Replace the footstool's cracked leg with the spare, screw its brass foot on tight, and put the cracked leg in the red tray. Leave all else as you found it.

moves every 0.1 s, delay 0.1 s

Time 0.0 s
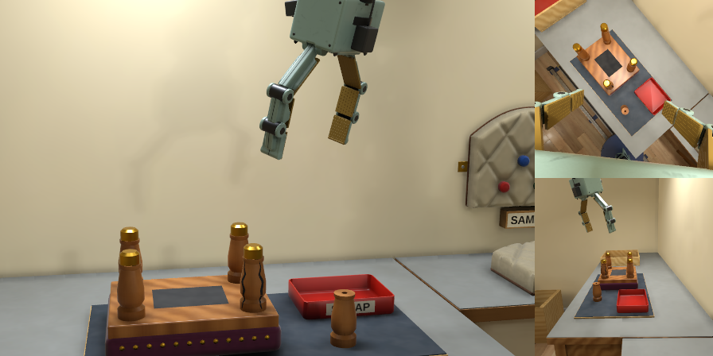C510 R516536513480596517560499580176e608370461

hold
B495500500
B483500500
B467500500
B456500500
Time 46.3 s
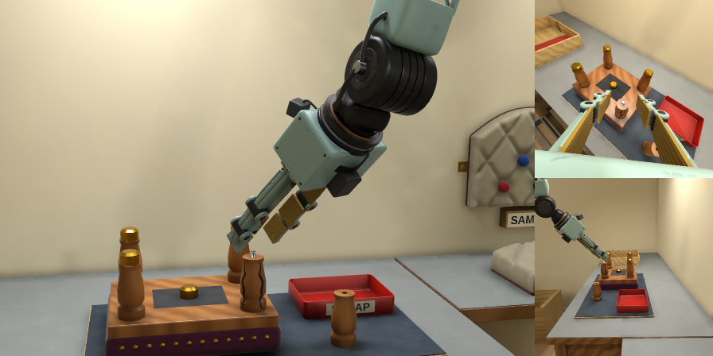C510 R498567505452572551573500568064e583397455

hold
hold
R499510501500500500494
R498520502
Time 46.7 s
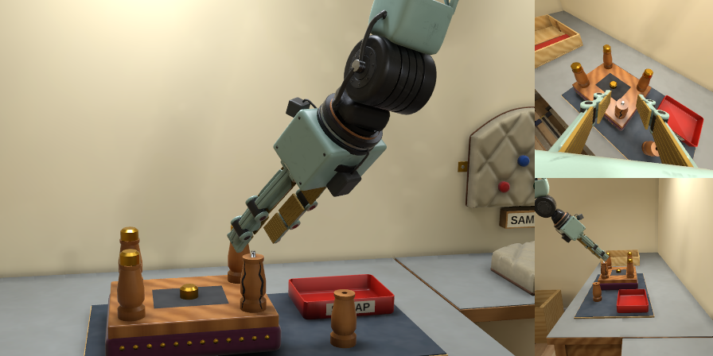C510 R498567504453572551573500568064e581398455

R496532503
R497537503
R497534503
R498527502
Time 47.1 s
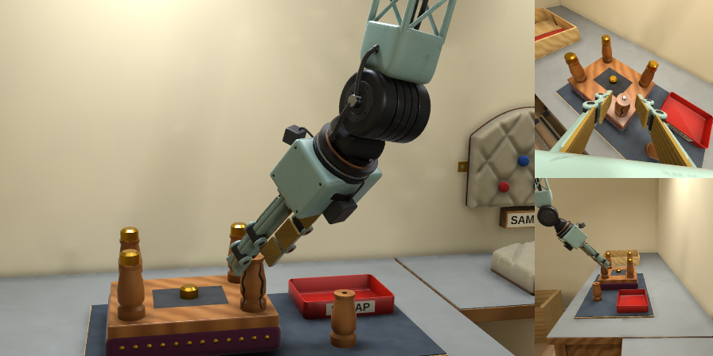C510 R497581506453572551573500568058e570408457

R499518502
R498514502499500500500
R499507501
R500502500
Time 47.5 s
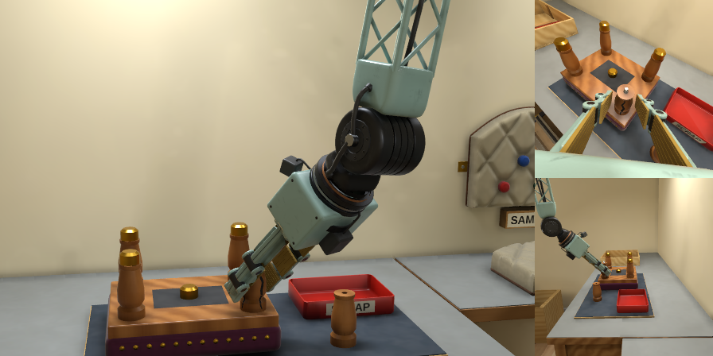C510 R496588507453572551574500568058e565413459

hold
R500500500500500500460
R500500500500500500460
R500500500500500500460
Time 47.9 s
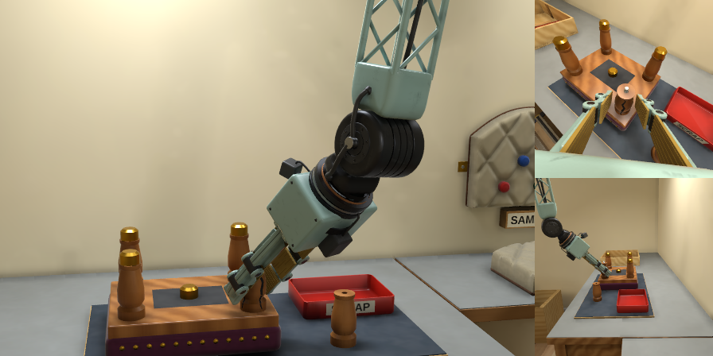C510 R496589506453572551573500568051e565413459

R500500501500500500460
R500500500500500500490
R500500500500500500490
R500500500500500500490
hold
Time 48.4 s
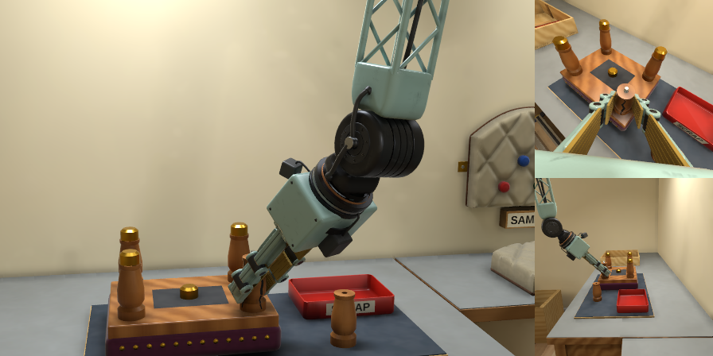C510 R496589507453572551573500568040e565413459

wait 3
R500489500
R500476500
R501463500
R500459500
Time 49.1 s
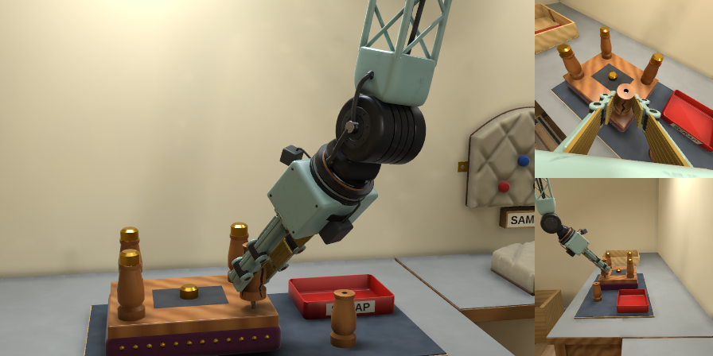C510 R496580507453572551573500568040e572406458

R500456500
R501457500500501500500
R507466501500504499500
R516478502500506499500
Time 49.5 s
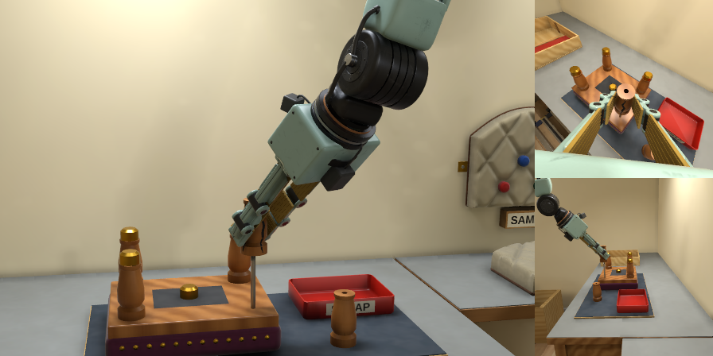C510 R498562507454573551575500566040e586394456

R530491505500508500500
R543503506499510499500
R548512507499511499500
R549518507500513498500
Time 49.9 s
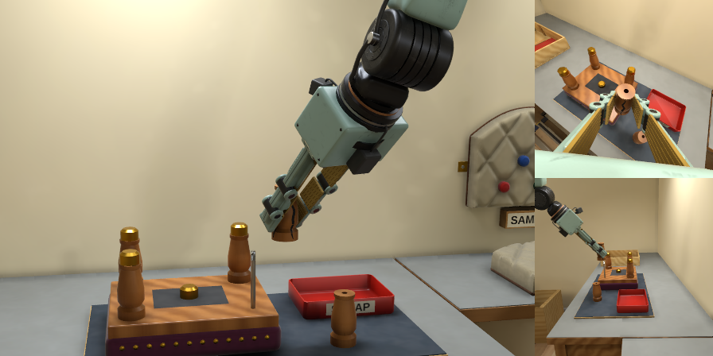C510 R514562509461574555583502556040e591390455

R548521508501513498500
R547523507501513498500
R547524507500513498500
R546526506500513498500
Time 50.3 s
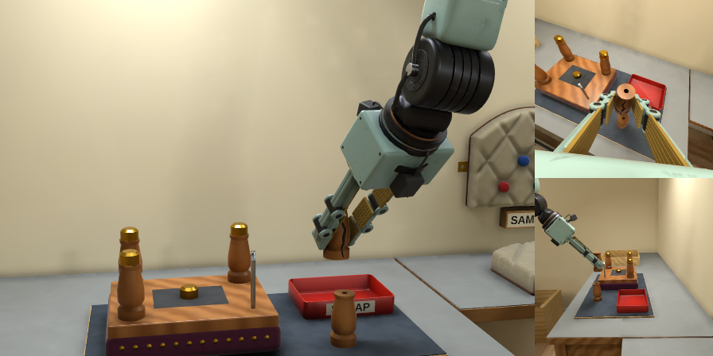C510 R534571511471574561591501541040e586394455

R546528507501512498500
R543529506502512499500
R538531505502512499500
R531533504502511499500
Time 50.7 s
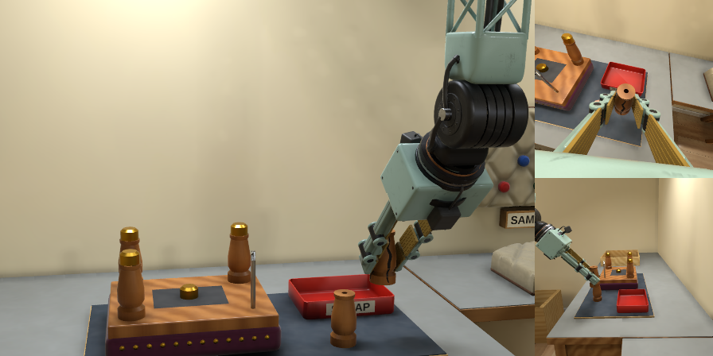C510 R552583514482573566597501525040e575403457

R520529503501509499500
R509521501501506499500
R503511500
hold
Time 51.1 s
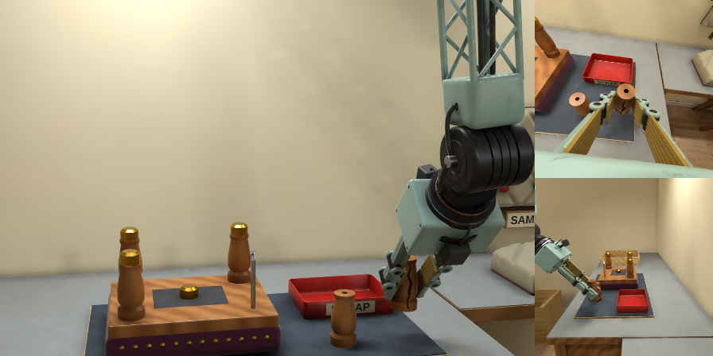C510 R558592514488572568599500517040e566412457

hold
hold
hold
R500512500
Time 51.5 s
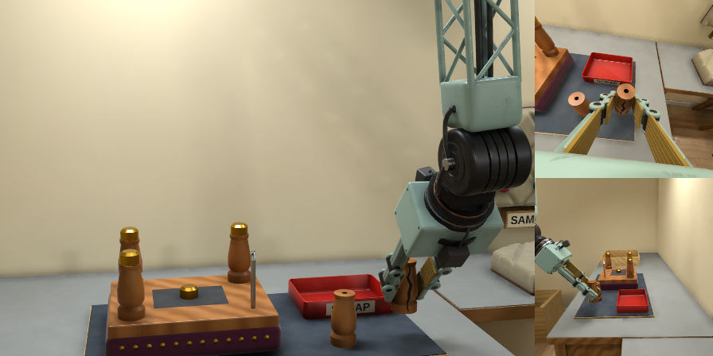C510 R558592514489572568599500517040e566413457

R500523500
R500526500
R501521499
R500515499
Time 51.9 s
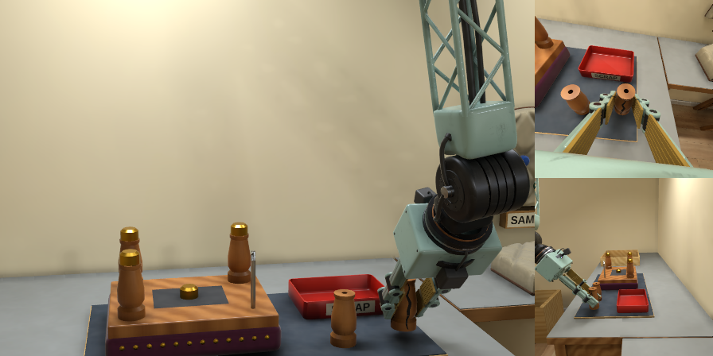C510 R558602514489572569599500517040e557423458

R500511500
hold
hold
R500502500499500500519
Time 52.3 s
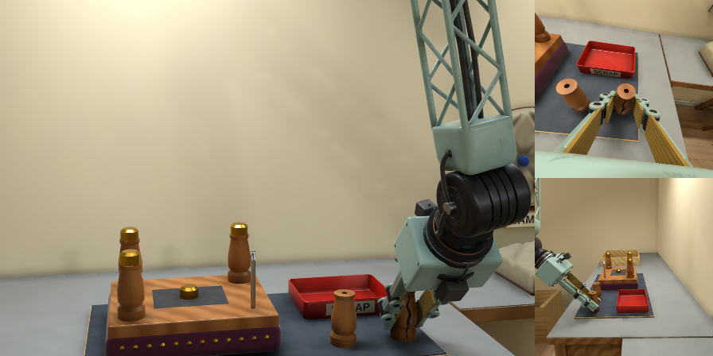C510 R558604514489572569599500517040e555426458

hold
hold
hold
hold
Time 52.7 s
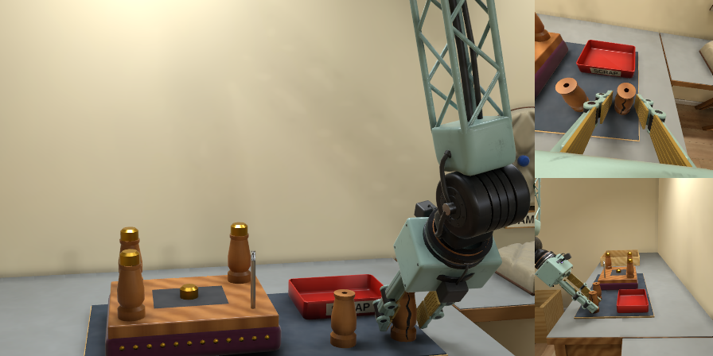C510 R558605514489572568599500517060e555426459

hold
R500498500500500500504
R500489500500498500500
R499478499499495500500
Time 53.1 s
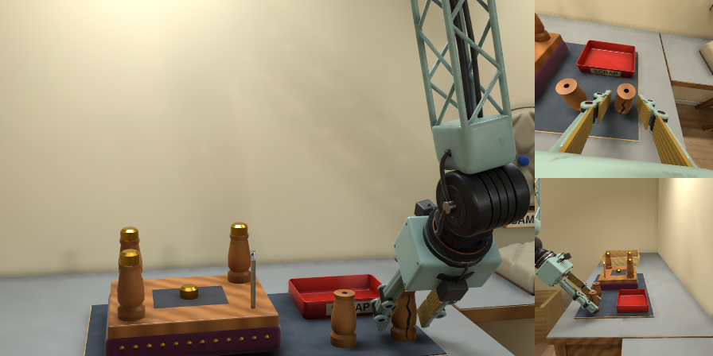C510 R558603514488572568598500518064e556424459

R497465499498491499500
R493456498497488499500
R488454496498488499500
R482456494498488500500
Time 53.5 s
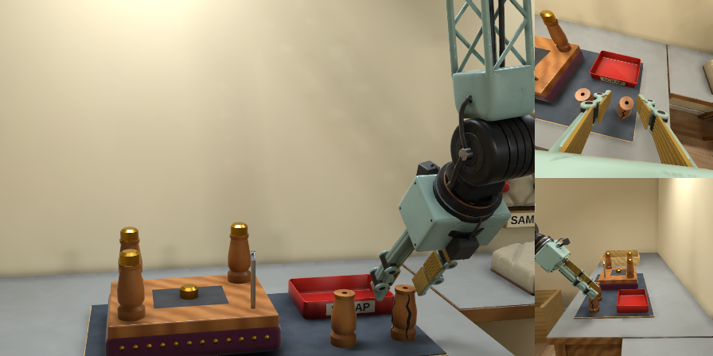C510 R555586513478575563594499533064e574405460

R473462490499487500500
R468467489499487500500
R465481488500489501500
R469494489500490501500
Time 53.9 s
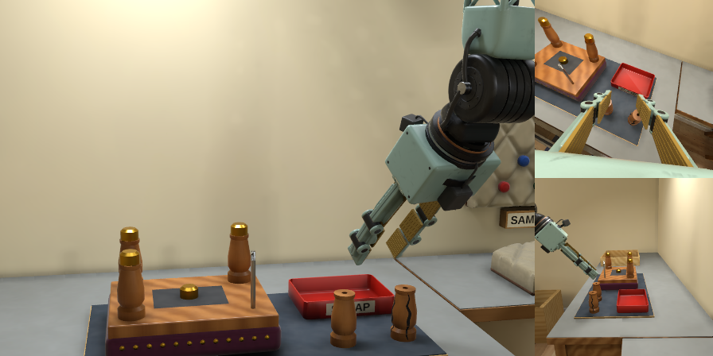C510 R542572509468576557587499549064e589392457

R476512491500490501500
R485523494500491501500
R491526498500492502500
R497520499500494502500
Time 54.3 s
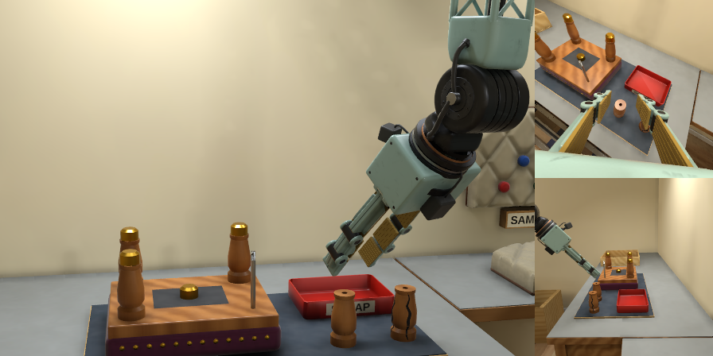C510 R535580506461575553580499560064e581399459

R501510499
R500504499
hold
R500500501
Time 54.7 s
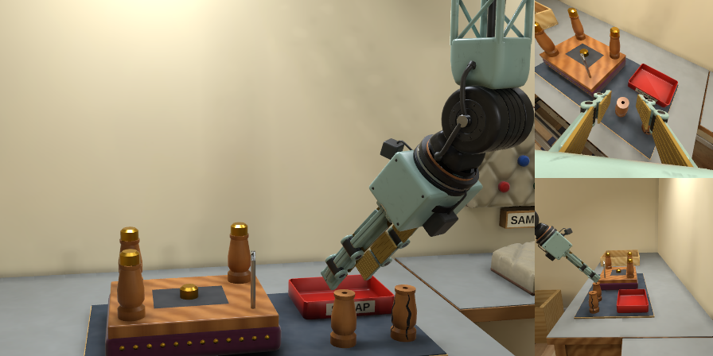C510 R535582506459575552579500562064e578401460

hold
hold
hold
R499510501500500500494
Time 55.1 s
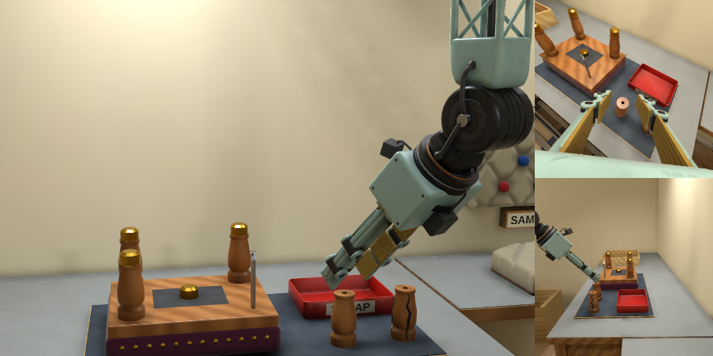C510 R535582506459575552579500562064e578401460

R498520502
R497532504
R498537504
R497535504
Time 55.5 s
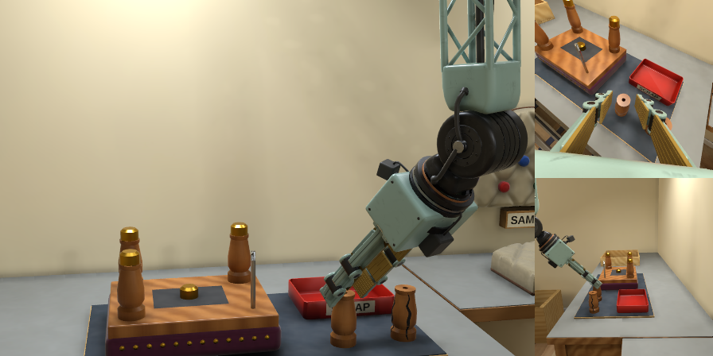C510 R534594507459575552579500562058e567413464

R498527502
R499519501
R498514502
R499508501
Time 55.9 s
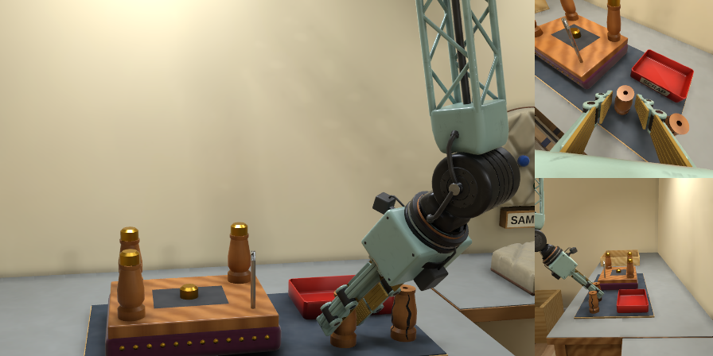C510 R533604508459575552579500562058e559423466

R500502500
hold
R500499500500500500460
R500500500500500500460
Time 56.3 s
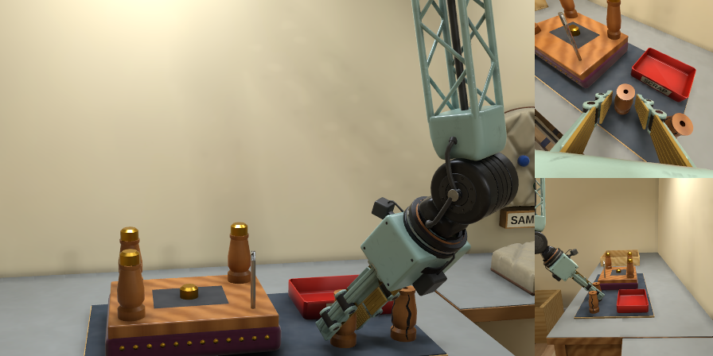C510 R533604508459575552579500562058e558423466

R500500500500500500460
R500500500500500500460
R500500500500500500460
R500500500500500500490
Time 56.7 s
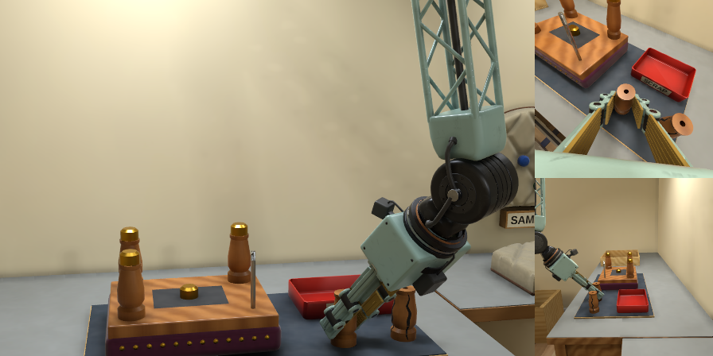C510 R533604508459575552579500562040e558423466

R500500500500500500490
R500500500500500500490
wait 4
R500487500
R499472500500499500500
R495458499499498499500
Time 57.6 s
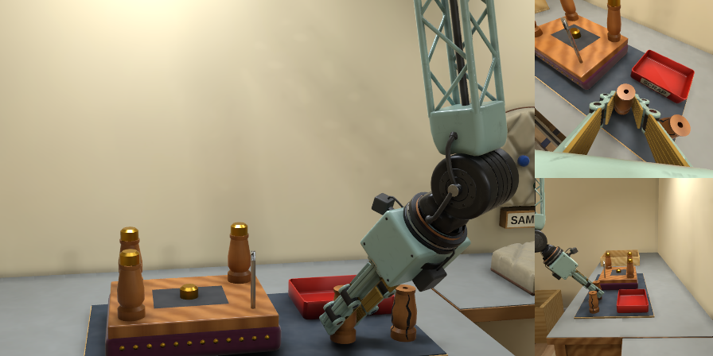C510 R533599508459575552578500562040e563418465

R487452500
R478452499500498500500
R469455498
R462461498500498501500
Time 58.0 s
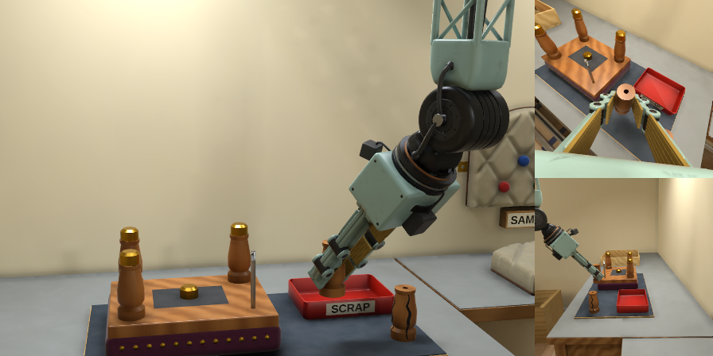C510 R524579508458575551577500564040e581399461

R458464497500498501500
R456466497500497501500
R457468497501497501500
R463475498
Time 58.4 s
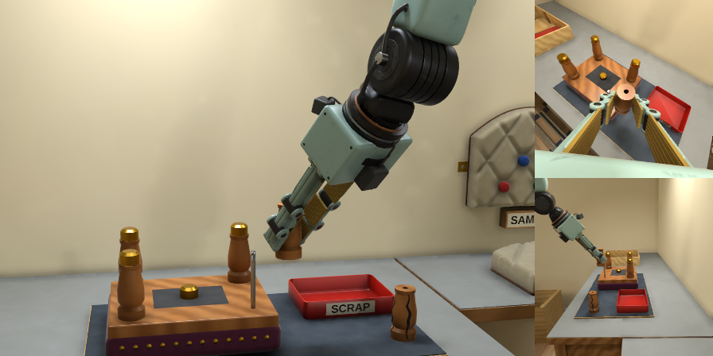C510 R506564507457576549575499566040e589392457

R469486499501498502500
R480498500
R491507500
R498508500
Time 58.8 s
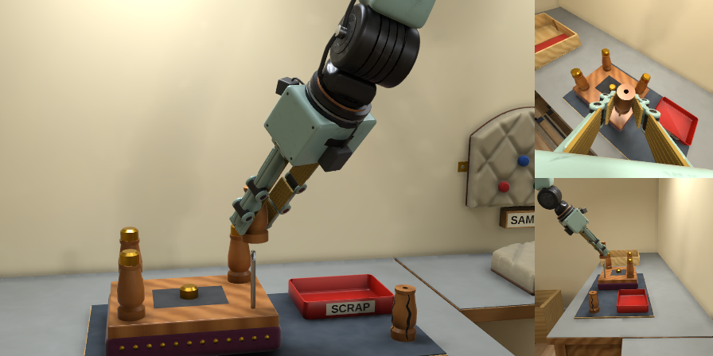C510 R496562507456575549574500567040e587393456

R500504500500499501500
hold
hold
hold
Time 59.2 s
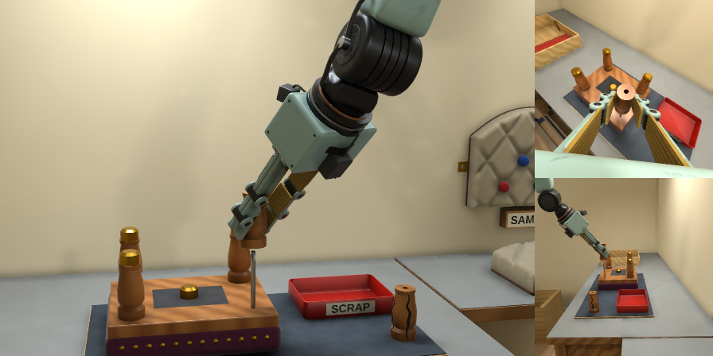C510 R496563507455575549573500568040e586394457

hold
R501504500
R501507500500500499500
R500508500
R500507500
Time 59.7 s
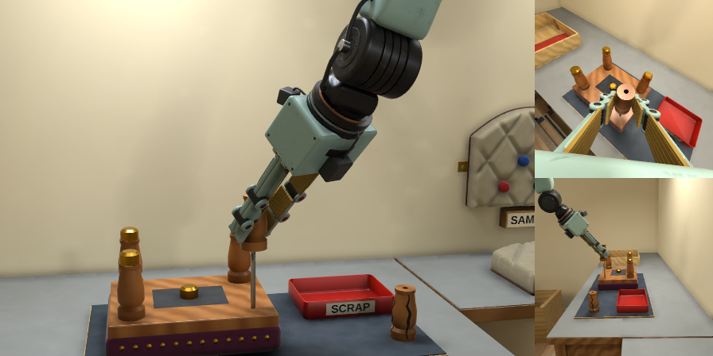C510 R496565507455575549573500568040e585395457

hold
hold
hold
hold
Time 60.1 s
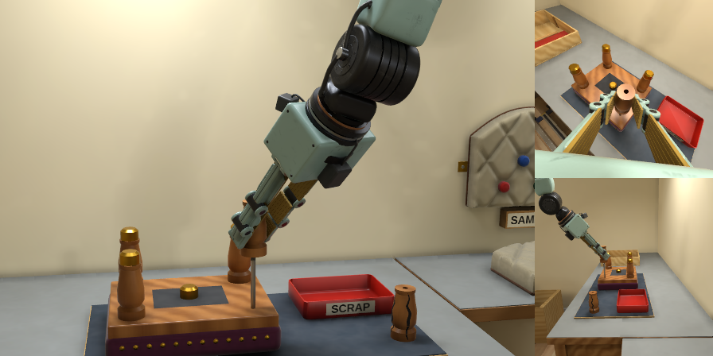C510 R496566507455575549573500568040e584396457

hold
R500513499
R500527499
R500538500
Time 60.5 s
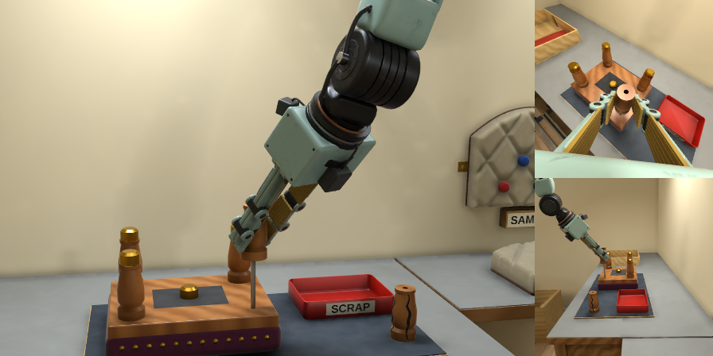C510 R496572507455575549574500568040e580400458

R501539500
R500533500
R500525500
R501515500
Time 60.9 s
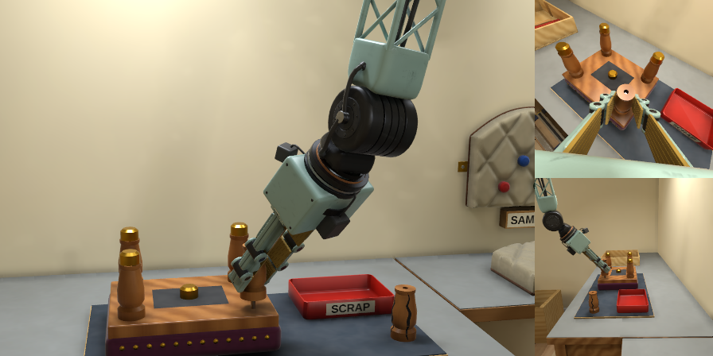C510 R496586507455575549574500568040e569410459

R501511500
R500506500
hold
hold
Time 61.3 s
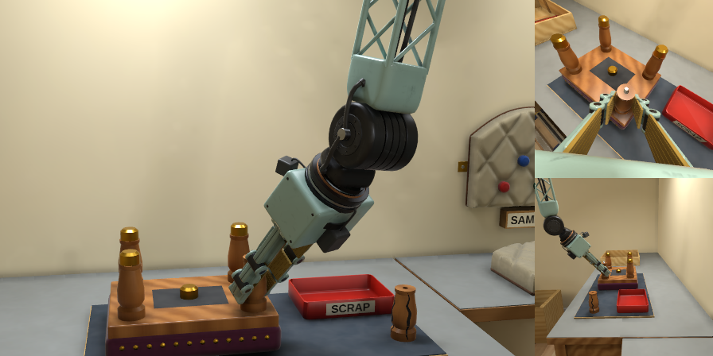C510 R496589507455575549574500568040e567412460

R500501500500500500520
hold
hold
hold
hold
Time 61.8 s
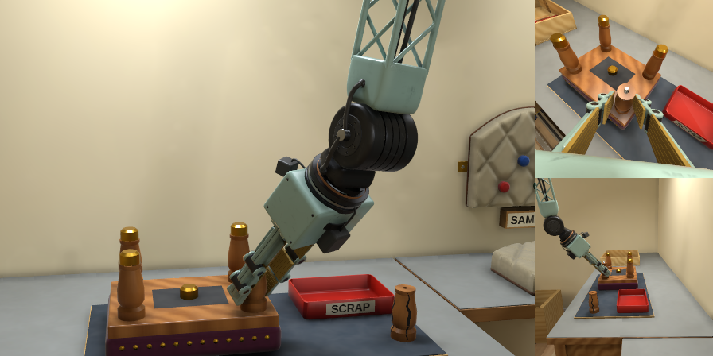C510 R496589507455575549574500568060e567412460

hold
R500499500500500500496
R500495500503500498500
R500490500507500495500
R498485501510500491500
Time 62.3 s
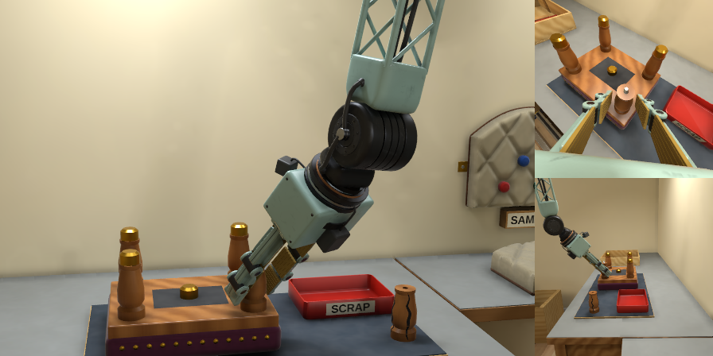C510 R496588507457574551573496568056e567412457

R496483503511501489500
R494484503510502488500
R491485504509503487500
R488488506506504486500
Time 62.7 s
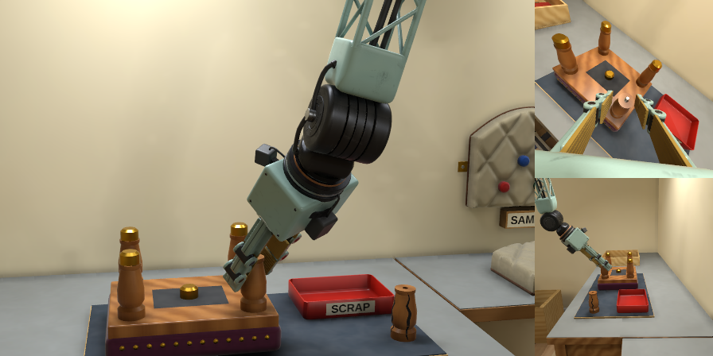C510 R494581508469573561572475565056e567411451

R486491507503504486500
R484493508500504487500
R483496508496504488500
R483499509492504489500
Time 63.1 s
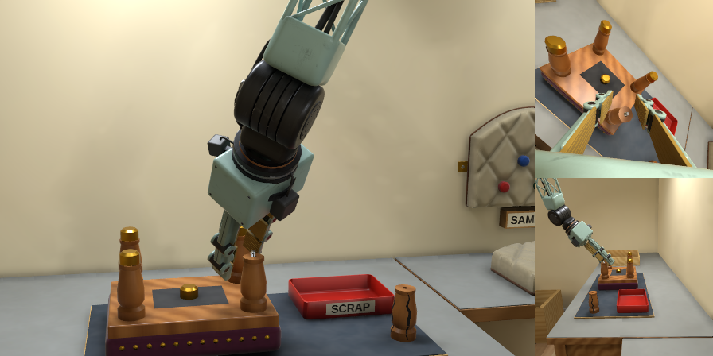C510 R488577511488576564568460561056e563415452

R483500509489503489500
R483500508486502491500
R483503508484500493500
R484503508482499495500
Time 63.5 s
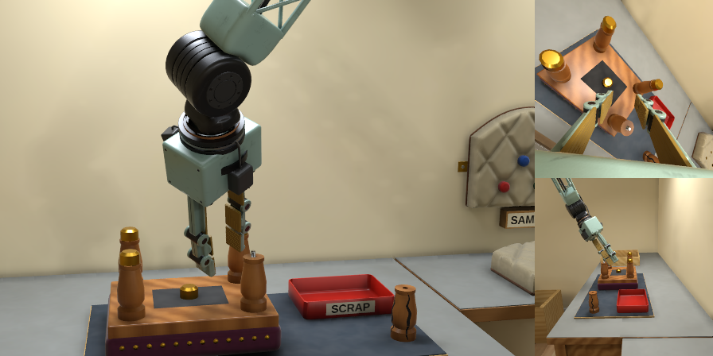C510 R481577515504587550565460565056e560421461

R484503507481498497500
R485504507480497500500
R486504507480496502500
R488503507481495503500
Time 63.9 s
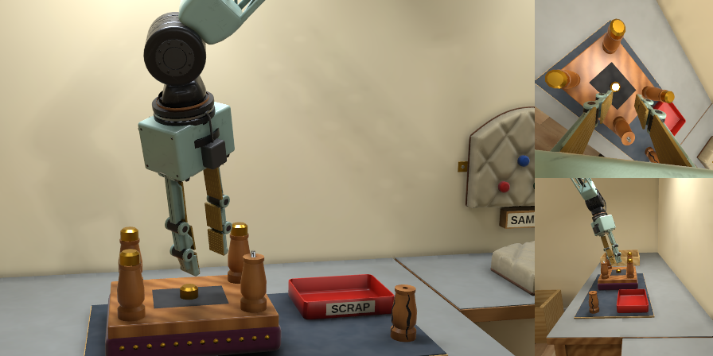C510 R474578517507597525561476575056e559425474

R489504506482495504500
R492504505486497504500
R494502504490498504500
hold
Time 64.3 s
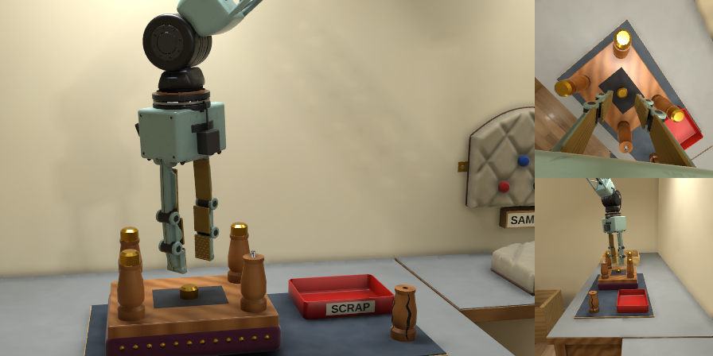C510 R469579520502600503557496582056e560429485

hold
hold
hold
hold
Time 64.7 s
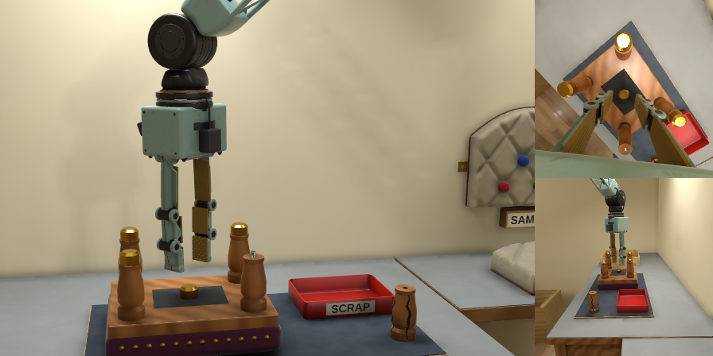C510 R469580520501600500557500582056e560429486

hold
R500508500500500500490
R500517500
R500522501
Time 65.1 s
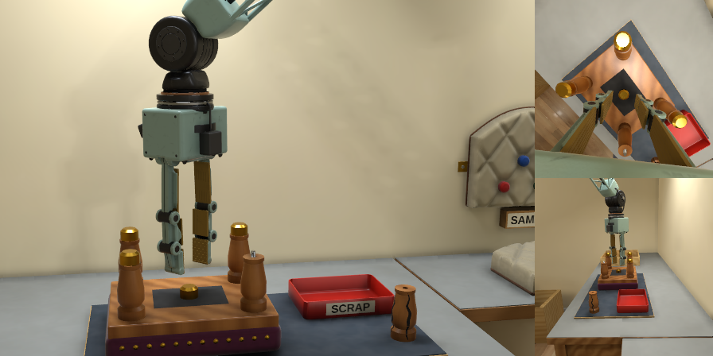C510 R469583520501600500557500582051e559430486

R501520501
R500517500500500501500
R500515499
R500509500
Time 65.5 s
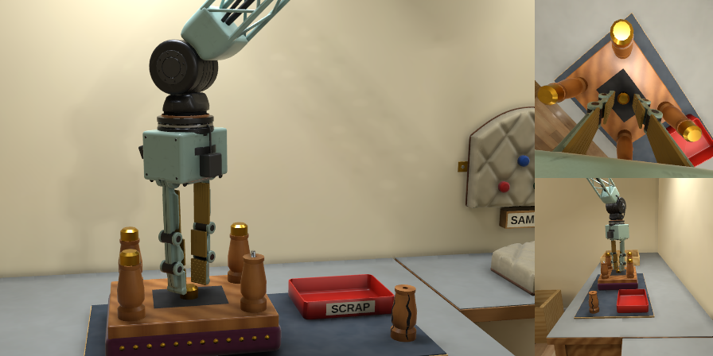C510 R469591520500600500557500582046e557434487

hold
hold
R500499500500500500460
R500500500500500500460
R500500500500500500460
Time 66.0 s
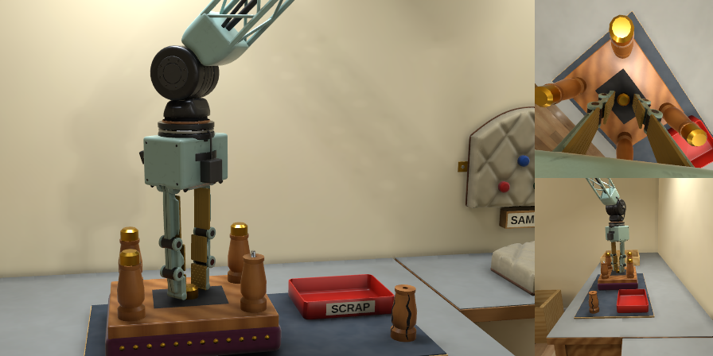C510 R469591520500600500557500582046e556435487

hold
R500500500500500500465
hold
hold
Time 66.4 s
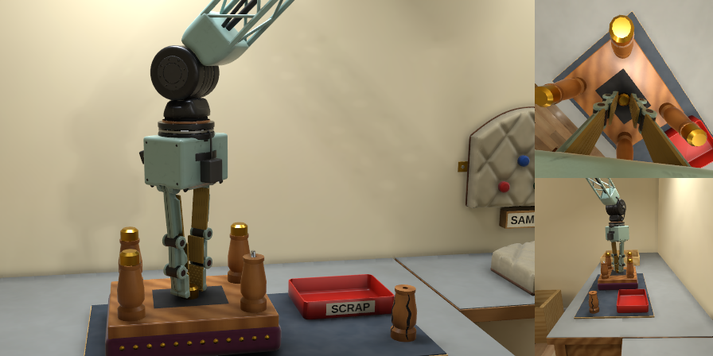C510 R469591520500600500557500582029e556435487

hold
R501489499
R503478498500499500500
R510465495500498500500
R518461492500498500500
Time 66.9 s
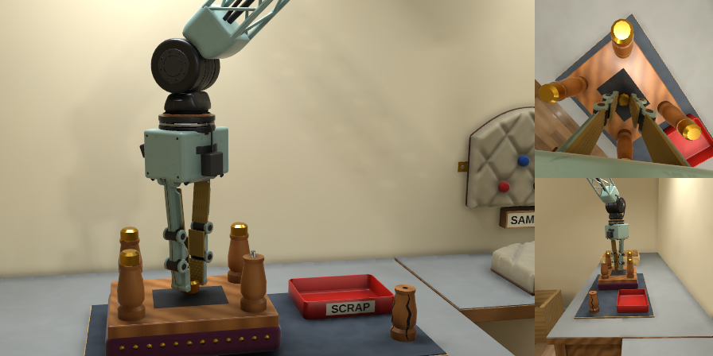C510 R470585519500600500556500583029e560428486

R528461488499498499500
R533466485499498499500
R536472483499498498500
R536476483499498498500
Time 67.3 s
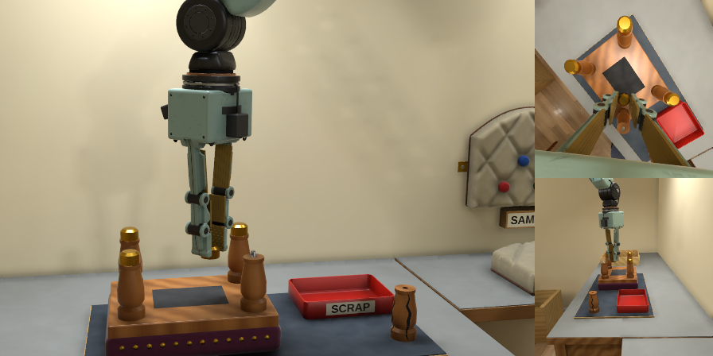C510 R482570514498600500553501585029e573411480

R532483485
R527491488499499497500
R516502493
R507509497500499498500
